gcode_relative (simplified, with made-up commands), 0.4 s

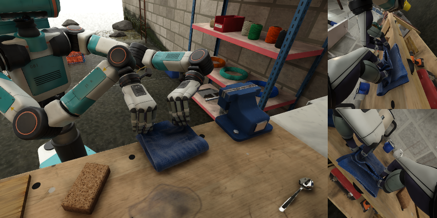R 662 -11 213, 15 -17 -97, 92 -35 20, 0, tips 17 40 123, 21 55 121, 4 51 123, -12 48 120, -28 50 106. L 727 69 213, 32 -38 -87, 32 90 -28, 0, tips 19 -40 123, 22 -54 121, 3 -47 123, -13 -47 119, -28 -50 106. Camera 915 -318 566, -44 69 -58, 84 55 2

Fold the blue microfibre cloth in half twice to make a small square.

T1 G91 G1 X0.8 Y0.4 Z-6.4 A2.4 B6.3 C-0.6 S0.0
T2 G91 G1 X-3.5 Y3.0 Z-8.9 A7.3 B-3.3 C-2.3 S0.0
